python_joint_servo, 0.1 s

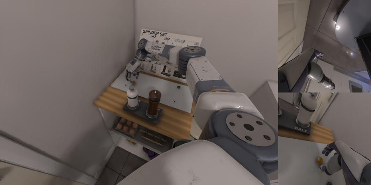R joints 81 47 -94 46 130 -80 -96, 616 -378 909, 0 0 -100, 3 100 0, 38, tips 15 20 124, 24 73 125, 6 73 125, -10 40 66, -22 39 60. L joints 20 33 -83 80 58 -92 70, 117 216 583, -98 2 -21, -20 -46 87, 96, tips 15 12 123, 21 -106 124, 4 -106 125, -13 -107 122, -28 -104 102. Torso joints 703. Base. Head -37 47. Camera 113 -48 1415, 55 -41 -73, -60 -80 0
right.servo_j([1.420, 0.817, -1.636, 0.808, 2.274, -1.401, -1.674])
right.gripper.move(0.038)
right.move_thumb(0.015, 0.020, 0.124)
right.move_index(0.024, 0.073, 0.125)
right.move_middle(0.006, 0.073, 0.125)
right.move_ring(-0.010, 0.040, 0.066)
right.move_little(-0.022, 0.039, 0.060)
left.servo_j([0.343, 0.579, -1.446, 1.396, 1.013, -1.600, 1.218])
left.gripper.move(0.096)
left.move_thumb(0.015, 0.012, 0.123)
left.move_index(0.021, -0.106, 0.124)
left.move_middle(0.004, -0.106, 0.125)
left.move_ring(-0.013, -0.107, 0.122)
left.move_little(-0.028, -0.104, 0.102)
torso.move(0.703)
base.move(0.000, 0.000, 0.000)
head.move(-0.645, 0.820)

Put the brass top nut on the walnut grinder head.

right.servo_j([1.380, 0.800, -1.624, 0.779, 2.272, -1.383, -1.702])
right.gripper.move(0.039)
right.move_middle(0.006, 0.074, 0.125)
right.move_little(-0.021, 0.039, 0.059)
